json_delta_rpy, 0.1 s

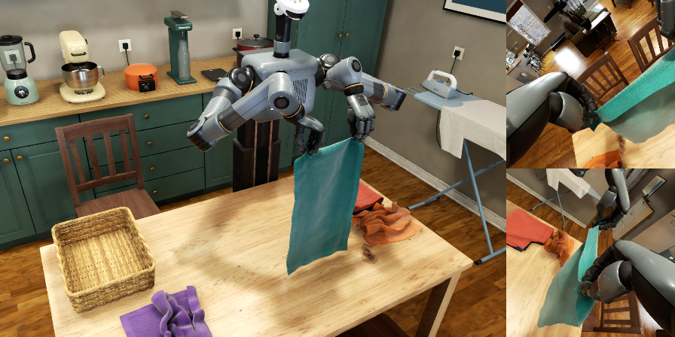R 521 -179 1277, 0 1 -100, 19 98 1, 1, tips 17 35 125, 24 52 125, 6 53 126, -13 48 121. L 519 19 1277, 1 0 -100, -100 1 -1, 0, tips 17 -44 122, 25 -58 122, 6 -53 127, -13 -51 121. Base. Camera 1459 -894 1915, -74 41 -53, 47 88 3

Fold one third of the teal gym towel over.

{"right": {"grip": 0.00}, "base": {"forward": -8.5, "left": 0.0, "turn_left": 0.1}}
